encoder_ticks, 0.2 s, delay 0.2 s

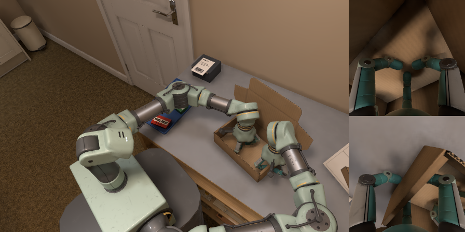R joints 90 33 -90 94 -128 112 114, 525 -176 26, 0 -5 -100, 0 100 -5, 26, tips 0 -21 132, 18 11 132, -18 11 132. L joints 82 7 -84 78 -137 114 112, 530 -21 -4, 1 0 -100, 17 99 0, 21, tips 0 20 127, 16 -8 127, -16 -8 127. Torso joints 243. Base. Camera 62 -367 978, 27 55 -79, 79 -59 -14
3067,2427,1020,3120,589,3322,3345,26,0,-21,132,18,11,132,-18,11,132,2982,2127,1097,2930,493,3345,3328,21,0,20,127,16,-8,127,-16,-8,127,243,0,0,2048

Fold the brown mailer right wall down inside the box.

3132,2454,1040,3115,637,3366,3294,35,0,-26,132,22,13,132,-22,13,132,3026,2127,1097,2934,520,3378,3305,34,0,25,131,21,-12,132,-22,-12,132,243,0,0,2048
